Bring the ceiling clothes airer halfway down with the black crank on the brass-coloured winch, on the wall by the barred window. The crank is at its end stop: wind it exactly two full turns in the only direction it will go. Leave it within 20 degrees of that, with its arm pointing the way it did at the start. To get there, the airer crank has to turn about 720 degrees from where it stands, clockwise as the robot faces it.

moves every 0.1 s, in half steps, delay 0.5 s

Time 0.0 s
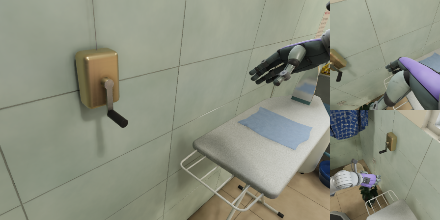C529 R567543375430568478492522597093t515490622i521603619m504605623r487605619l472601598e611521340

hold
R488508493500502500500t500504500i500497501m500496500r500496500l500498501
R470520484498508499500t500507500i500494502m500493500r500493500l500495503
R448534473497512497500t500510500i500491503m500490500r500490500l500493504
R432544466495516497500t500510500i500490503m500489500r500490500l500493503
R422550462494518495500t500511500i500490502m500489500r500490500l501493503
R417554458494522495500t500511500i500489501m500489500r500490500l501493503
R415556458494522495500t500510500i500489501m500489500r500489500l500494502
R412558457494524495500t500507500i500495500m500495500r500496500l500493502
R411556459494524495500t500502500i500501500m500500499r500496500l500497501
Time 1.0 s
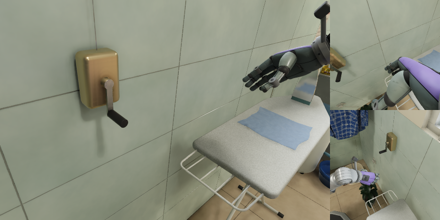C529 R558549371430569482499524597079t515500622i521594622m504594623r488595620l472594602e603526334

R410556462494524495500t501506499i500494499m500497499l500496501
R410554464493524496500t500495500i500499500m500498500r500499500l500503499
R408554464493524496500t500498500i500499500r500499500l501500500
R407554469494524495500t499500500i499500500l500499500
R406554471494524495500t501516498i500491500m500496500l500497501
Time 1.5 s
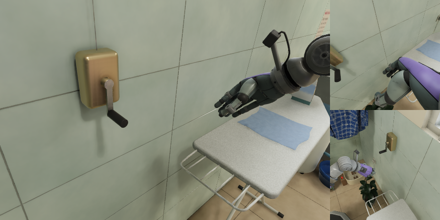C529 R536563361430571492519529594054t515513622i521582623m504582623r488583620l472584606e581536321

R403552476493522496500t500501500i500499500m500499500l500501500
R402550485493522496500t500498500i500502500m500501500l500499500
R401546496494518495500i500505500m500502500
R402542506494516495500
R408532521495512497500
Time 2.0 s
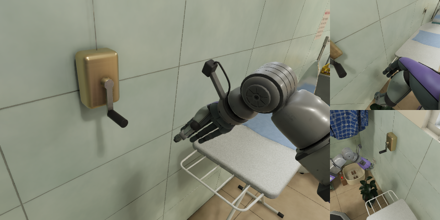C529 R513577354432574503539532586047t515517622i521578623m504580623r488581620l472583606e557544312

R415522537498510499500
R429510550
R443502554500502500500
R453498553
R458498550
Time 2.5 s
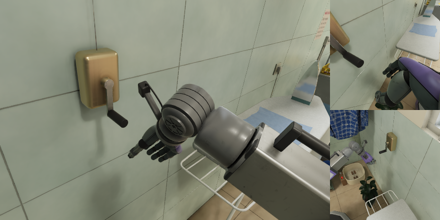C529 R489589353436577509553535577050t515515622i521580623m504580623r488581620l472582606e529551313

R464498542
R471496536
R482496524
hold
R501498502
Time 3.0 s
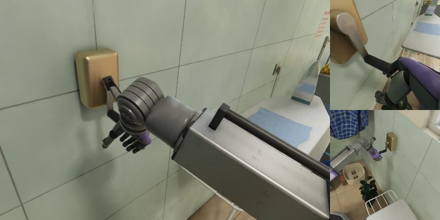C529 R474591366437577511555535576050t515515622i521580623m504580623r488581620l472582606e513551325

hold
hold
Ri500491500m500491500r500492500l500492502
Ri501492501m499492502r498491501l496492502
Ri501482498m500483495r499483497l499484501
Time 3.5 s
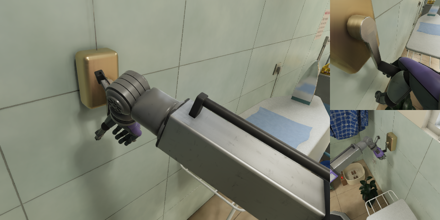C529 R469590371437577511555535576050t515515622i521580623m504580623r488581620l472582606e509551330

Ri501482497m501483494r500483496l501484500
Ri500482496m501483493r502483495l504485499
Ri499486495m501485492r502484493l505486497
Ri499491496m500485491r502485492l505486496
Ri499494497m500486490r502486491l505487495
Ri499495497m500487489r502487490l505487494
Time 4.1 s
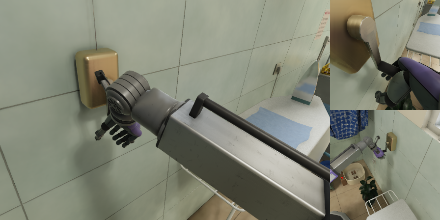C529 R469590371437577511555535576032t515515622i522562622m504563619r487563618l471566608e509551329

Ri499496497m500488488r502488489l504490494
Ri500497497m501489487r502489488
Ri500497497m500492488r501490487l503496496
Ri500496496m500495490r501492488l502497496
R483496484i499496496m500498492r500495490l503498497
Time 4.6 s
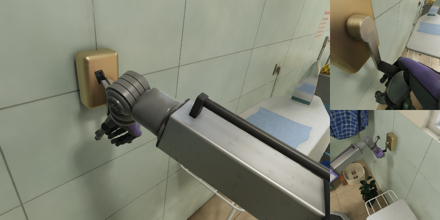C529 R469590371437577511555535576012t515515622i521546616m505539605r490539606l478544602e509551329

R451490454i500496496m500500494r500497492l503498496
R427470430500498500500i500497496m500500494r500499493l503498496
R419442424i500497496m500501494r500500494l502498496
R431412437i499497496m500501494r500500494l502498496
R452392456i499498495m500501494r500501494l502498496
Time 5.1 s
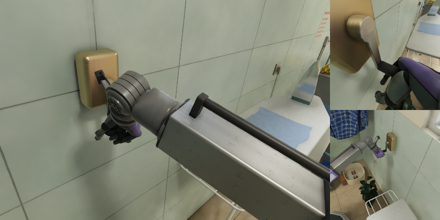C529 R469590371437577511555535576003t515515622i520540610m505527588r492525587l480535595e508550329

R476378476i499498495m500501494r500501494l502498496
R501370498i499497494r500501495l502498496
R527374521i498493491r500501495l502499496
R553384545i498490488m501501498r500501496l501499496
R573408564i499490487l501499496
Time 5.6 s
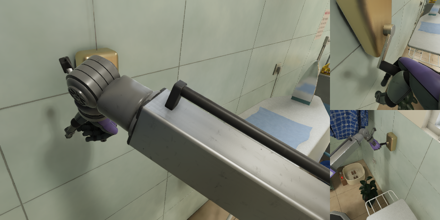C529 R454576357435576509553536576002t515515622i520536604m505528578r492524576l482531589e495538318

R590434580i501492488m501502497l501499495
R599468588i502496492l501499495
R602498591m500501496l501499495
R593532583i501498495l501499495
R583566576i501498495m499500492r499501500l501500495
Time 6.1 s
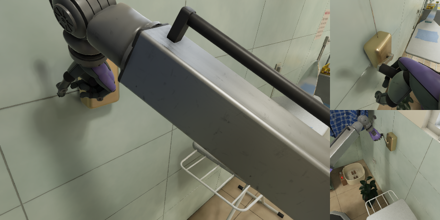C529 R460550362436577510554535576000t515515622i518529594m506529574r492526569l483529583e499515324

R564602562i502497493m499499489l502500495
R540626545i502497493m499498488r499501499l502500495
R518630518i502498495m500498492r500500501l502500495
R496630495i502499496m501498499l501500495
R473622472m501499508l501500495
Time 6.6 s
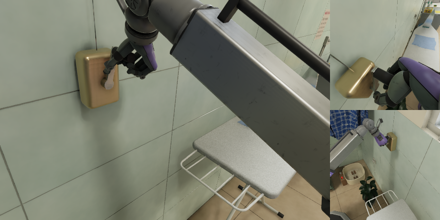C529 R481550381437577510555535576000t519512622i520525586m505530576r492526569l482528576e517515340

R453608453m501501509l502501495
R431588437m500502506l502501495
R414562421l502501495
R405528411
R400492406
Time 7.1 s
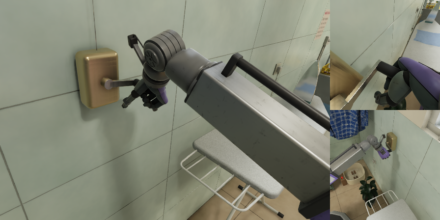C529 R484579385437577510555534576000t516514622i523522578m506527568r492526567l482528571e521541341

R406458413
R418430428
R438406445i501499497
R458386462i502498495
R480376483i503498494
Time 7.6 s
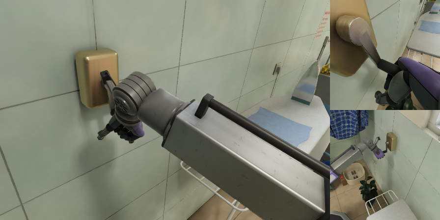C529 R466590367435575510553536576000t515515622i523522577m506529574r492526566l481529566e507551327

R506370505
R531378528
R554390549
R574414566
R588438580
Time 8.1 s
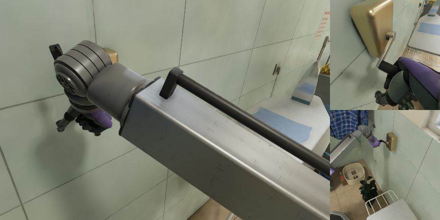C529 R453569356435576510554536576000t515515622i525522576m506529574r492526566l481529566e494531317

R596470586
R599502590
R596536586
R588566579i500500497
R568592561
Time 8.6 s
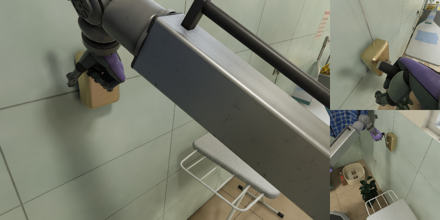C529 R464548367436576510554535577000t515515622i526521576m506529574r492526566l481529566e504513327

R543614540
R517622516t499501500
R494626493
R471618471i500501500
R448606451i500500499
